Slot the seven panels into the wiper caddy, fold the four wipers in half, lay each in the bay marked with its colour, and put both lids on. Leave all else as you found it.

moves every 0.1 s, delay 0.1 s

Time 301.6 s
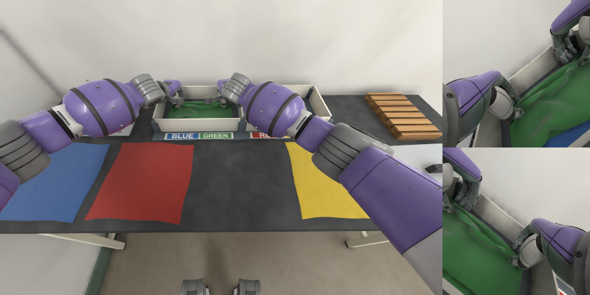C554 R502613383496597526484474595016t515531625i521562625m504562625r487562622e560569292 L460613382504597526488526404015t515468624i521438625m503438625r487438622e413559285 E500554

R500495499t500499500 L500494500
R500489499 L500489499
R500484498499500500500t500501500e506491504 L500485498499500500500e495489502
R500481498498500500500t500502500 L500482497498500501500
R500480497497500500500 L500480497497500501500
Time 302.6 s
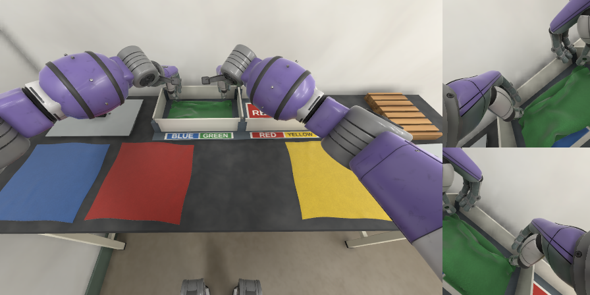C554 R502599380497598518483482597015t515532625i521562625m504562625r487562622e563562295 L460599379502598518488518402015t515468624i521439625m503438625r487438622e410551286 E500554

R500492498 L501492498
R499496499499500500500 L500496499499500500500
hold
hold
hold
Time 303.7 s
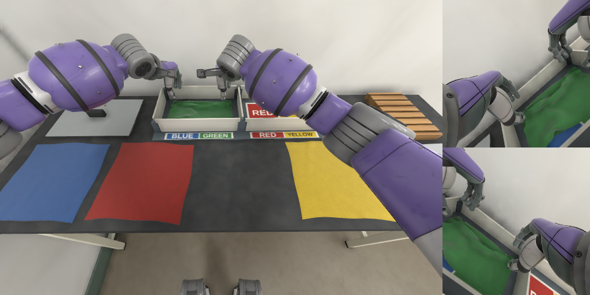C554 R502595376498599514488486598034t515522625i521572625m504572625r487572622e563560296 L461596377502599514484514402035t515478624i521428625m504428625r487428622e410548286 E500554

R497499475498513500500e500503499 L502498492498510501500
R497498473497513500500 L503498491497510501500
R496498473497513501500 L503498492497509500500
R497499474497513501500 L502498492497509501500
R497499474497513500500 L502498492498510501500e497494499
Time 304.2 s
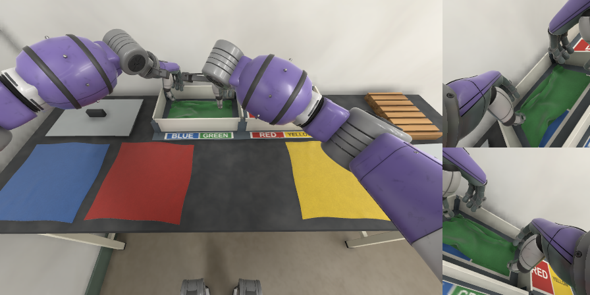C554 R501594362499600510511490599036t515521625i521573625m504572625r487573622e562563295 L462594373502600509467509406037t515479624i521428625m504428625r487427622e408546285 E500554

R497498473497513500500 L503498491498510501500
R496499473497513500500 L503499491497510501500
R496500473496513500500e491500501 L503499491497510501500
R497498474497513500500e494494504 L503498492497510501500
R498498476497512500500e495491505 L503498493498509500500
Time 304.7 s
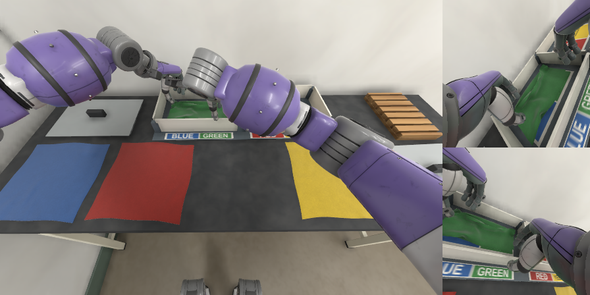C554 R499594348500600505534495594036t515521625i521573625m504572625r487573622e558566294 L464594368501600504450505413037t515479624i521428625m504428625r487427622e406544285 E500554

R498499479497510500500e495492505 L502499493498508500500
R498499483498508500500e496491505 L501499494498506501500
R498499487498506500500e498488506 L501500496498504501500
R499499492499504500500e500485506 L502499498499503500500
R500500496499502500500e501489504
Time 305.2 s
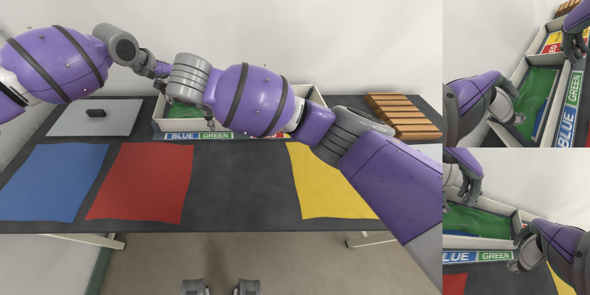C554 R498593338501600502549498587036t515521625i521573625m504572625r487573622e557561296 L465593365501600501440501420037t515479624i521428625m504428625r487427622e406544285 E500554

hold
hold
hold
hold
B500501506
B501503517
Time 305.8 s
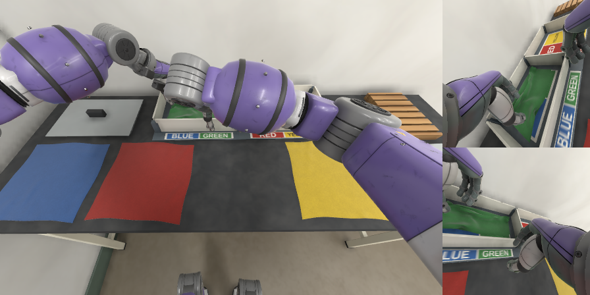C554 R498593337501600501551499586036t515521625i521573625m504572625r487573622e557558297 L465593364501600501439501421037t515479624i521428625m504428625r487427622e406544285 E500554

B502505531
L498500500 B503506543
B504508554
B504509563
B505511571
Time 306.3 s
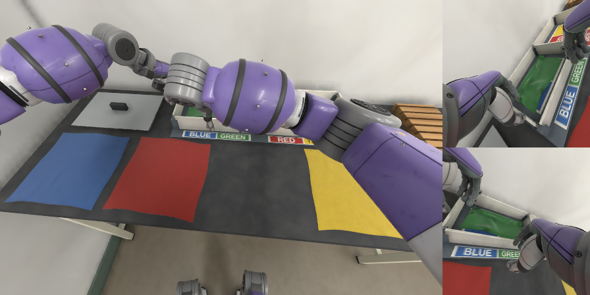C554 R498593337500600501551499586036t515521625i521573625m504572625r487573622e557558297 L465593364501600501439501421037t515479624i521428625m504428625r487427622e406544285 E500554

B505511576
B505512580
B505512581
B505512579
B504511577
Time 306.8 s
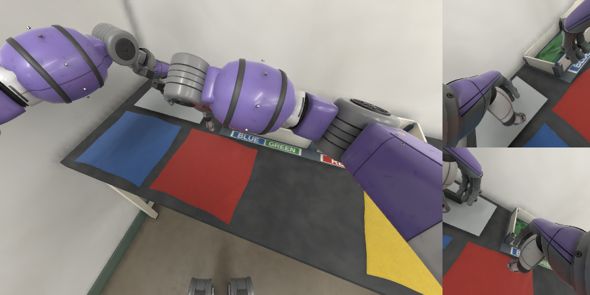C554 R498593337501600500551499586036t515521625i521573625m504572625r487573622e557558297 L465593364501600501439501421037t515479624i521428625m504428625r487427622e406544285 E500554

B504511571
B504510564
B504508556
B503506544
B502505531
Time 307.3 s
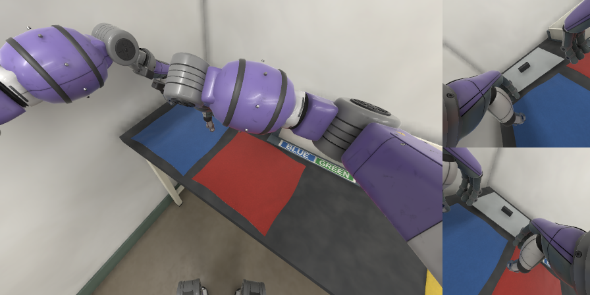C554 R498593337501600500551499586036t515521625i521573625m504572625r487573622e557558297 L465593364501600501439501421037t515479624i521428625m504428625r487427622e406544285 E500554

B501503519
hold
hold
hold
hold
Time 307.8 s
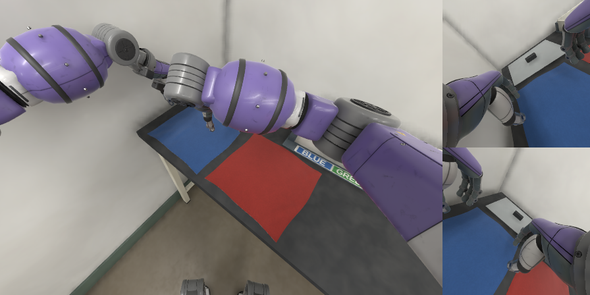C554 R498593337501600501551499586036t515521625i521573625m504572625r487573622e557558297 L465593364501600501439501421037t515479624i521428625m504428625r487427622e406544285 E500554

hold
R500503500 L500503500
R500508500e501497501 L500508500
R499514500e502495502 L499514500
R499518500e502495502 L499518500
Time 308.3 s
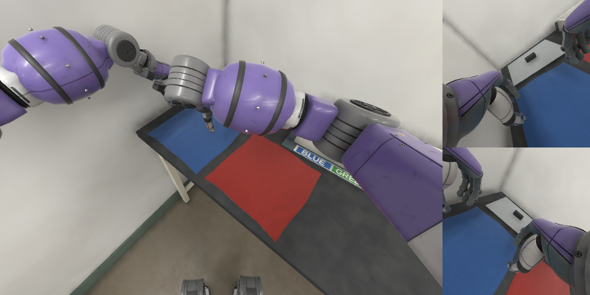C554 R498595337501600501551499586036t515521625i521573625m504572625r487573622e557558297 L465595364501600500439501421037t515479624i521428625m504428625r487427622e406544285 E500554

R499522500e501497501 L499523500
R499524500e500502499 L499525500
R498525500e498508497 L499525500
R498525500e497511496 L499525500
R498524500e497511496 L499524500
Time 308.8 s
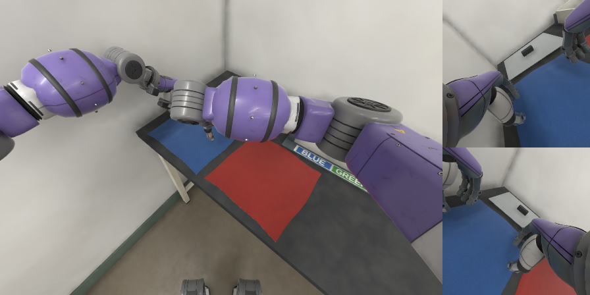C554 R497606337501600501551499586036t515521625i521573625m504572625r487573622e557558297 L464606364501600500439501421037t515479624i521428625m504428625r487427622e407549284 E500554

R499520500e498509496 L499521500
R499516499e498507497 L499516500
R500511500501501500500 L499511500
R500506500 L500506500
hold
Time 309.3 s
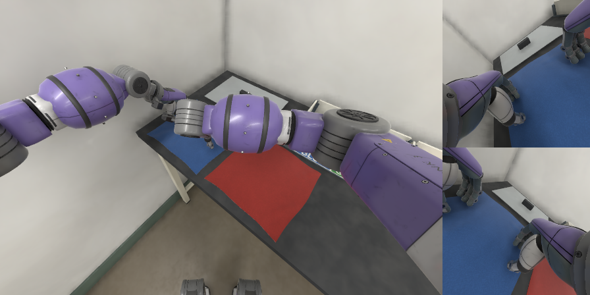C554 R497615337501600501552499586036t515521625i521573625m504572625r487573622e556562296 L464615364501600500439501421037t515479624i521428625m504428625r487427622e409553284 E500554

hold
hold
R500501500 L500501500
R500502500 L500502500
R500504500 L500504500
R500504500 L500504500
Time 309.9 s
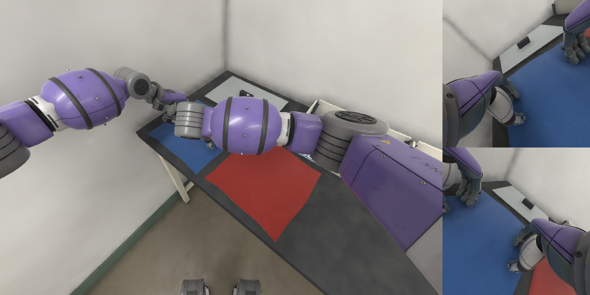C554 R497616337501600501552499585036t515521625i521573625m504572625r487573622e556563295 L464616365501600501439501421037t515479624i521428625m504428625r487427622e409554284 E500554

R500505500 L500505500
hold
Rt501499500 Lt500499500
R501504500
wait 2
Rt502499500
Rm499500500
Rt502498500
R500503501
Rt502498501
Rt501499501r500499500 Lt499498500
R500504500t501504500i500498500m500499500r500495500 L500505500500501501500
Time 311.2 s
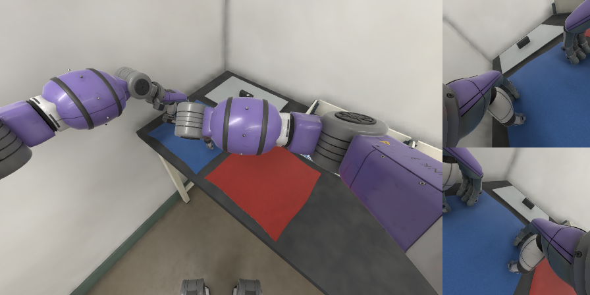C554 R496616337500600501552499585036t514521624i521572625m504572625r487573622e556563296 L464616365501600500439501421037t515480624i521428625m504428625r487427622e410554285 E500554

R500504500500500500500t501509498i500495499m501497499r500494500
Rt501509499 L499504500499500500500
Rt501505500i500497500m500498500
Rt501503500m500500501r500499500 L499505500500500500500
Rm500500501r500498500
